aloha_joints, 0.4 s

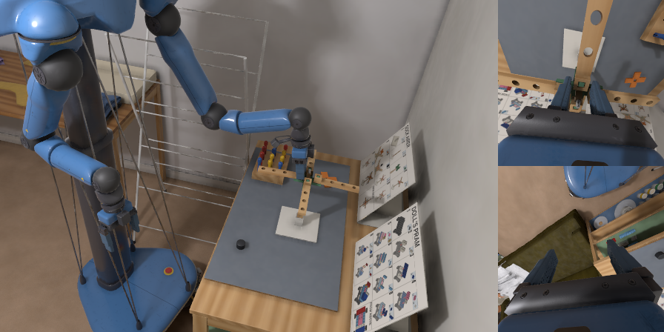R joints 8 -40 136 0 -88 0, 226 -236 973, 13 -2 -99, 14 99 0, 94. L joints 6 26 86 -2 -103 9, 613 275 1053, 16 5 -99, -26 97 0, 36. Torso joints 835. Base. Camera 927 -877 2004, -32 71 -63, 88 46 7
[0.098, 0.450, 1.508, -0.031, -1.794, 0.152, 0.39, 0.137, -0.697, 2.374, -0.002, -1.539, 0.005, 1.00, 0.835, 0.000, 0.000, 0.000]

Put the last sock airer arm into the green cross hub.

[0.096, 0.452, 1.504, -0.031, -1.795, 0.154, 0.00, 0.135, -0.696, 2.373, -0.002, -1.540, 0.007, 1.00, 0.836, 0.000, 0.000, 0.000]
